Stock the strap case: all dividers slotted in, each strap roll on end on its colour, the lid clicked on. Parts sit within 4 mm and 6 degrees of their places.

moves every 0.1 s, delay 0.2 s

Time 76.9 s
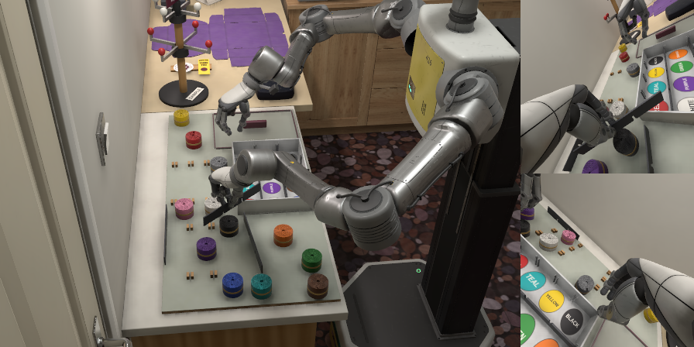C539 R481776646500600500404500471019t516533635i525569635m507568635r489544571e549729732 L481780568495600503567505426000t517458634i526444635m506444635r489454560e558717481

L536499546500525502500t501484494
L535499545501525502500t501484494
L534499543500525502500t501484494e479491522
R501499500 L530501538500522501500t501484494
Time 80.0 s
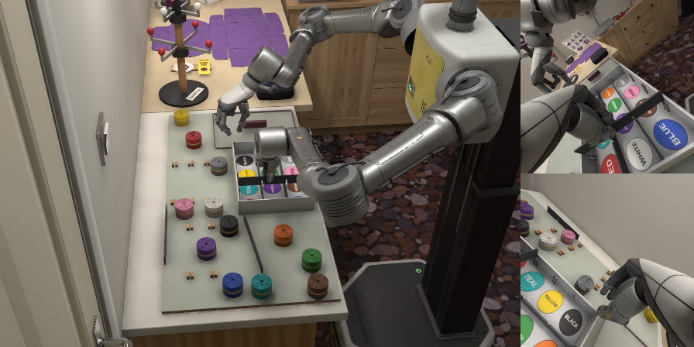C539 R481777647500600500404500471019t516533635i525569635m507568635r489544571e549729732 L507788602498600503509503400000t517458634i526444635m507444635r489454560e544715498

L501517499t499484494
R501499499 L501519498t499484494m500506497
L500521498t499483494i498508497
L501516498t499484494
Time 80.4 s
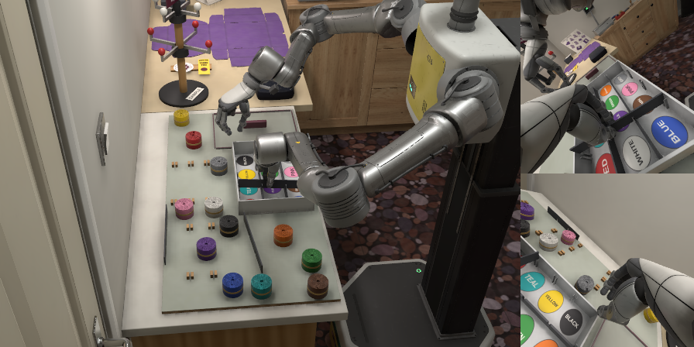C539 R481776647500600500404500471019t516533635i525569635m507568635r489544571e549729732 L507793602498600503509503400000t517458634i526445635m506444634r489454560e544718499

Lt499483494
Lt502483493i498507497
Lt502483494
L501505499t502483494
L501502499t502483494
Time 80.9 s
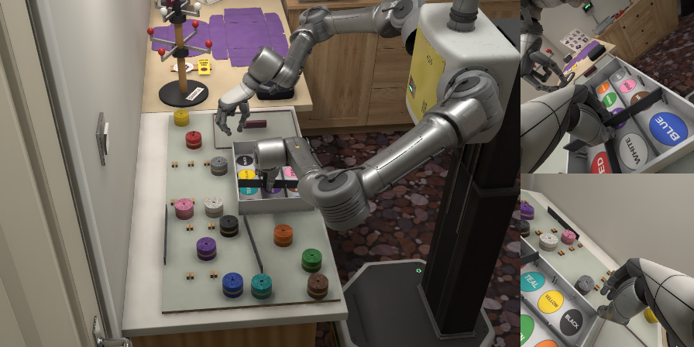C539 R481776646500600500404500471019t516533635i525569635m507568635r489544571e549730732 L507796602498600503509503400000t517458634i526445635m507444634r489454560e544721500

L501498499501500500500t502483494
L501498498t502483494
L502499498500499500500t502483494m499507497
L502499498500498500500t502483494
L502499497t502483494i497508497
